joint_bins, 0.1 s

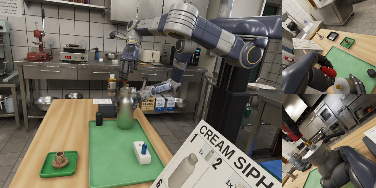R joints 87 19 -120 99 33 -7 66, 482 20 957, 28 94 -18, 96 -28 2, 61, tips 16 12 124, 21 92 126, 5 83 125, -13 89 121, -27 97 106. L joints -2 105 -98 73 81 -115 135, 496 22 1097, 0 1 -100, -41 -91 -1, 19, tips 15 -31 123, 24 -66 125, 6 -64 124, -10 -43 56, -22 -41 51. Torso joints 623. Base. Camera 664 758 1266, -30 -90 -30, -95 29 9

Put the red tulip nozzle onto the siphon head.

128 128 128 129 128 127 128 122 128 128 128 128 128 128 128 128 128 128 128 128 128 128 128 120 129 119 120 141 128 143 9 128 128 128 128 128 128 128 128 128 128 128 128 128 128 128 126 128 128 128
